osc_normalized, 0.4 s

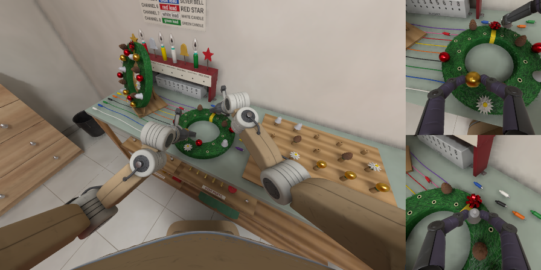R 637 -80 91, 69 14 -71, 20 -98 0, 16, tips 0 -15 145, 0 17 146. L 490 77 93, 68 -18 -71, -25 -97 0, 23, tips 0 20 145, 0 -20 146. Base. Head 0 50. Camera 101 0 541, 64 0 -77, 0 -100 0

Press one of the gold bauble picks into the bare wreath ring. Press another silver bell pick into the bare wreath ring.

[0.003, -0.003, -0.074, -0.003, -0.009, 0.000, 0.98, 0.000, 0.000, 0.000, 0.000, 0.000, 0.000, -0.002, -0.004, -0.073, 0.000, 0.000, 0.000, 0.86, 0.000, 0.000, 0.000, 0.000, 0.000, 0.000, 0.000, 0.000, 0.000, 0.000, 0.000]
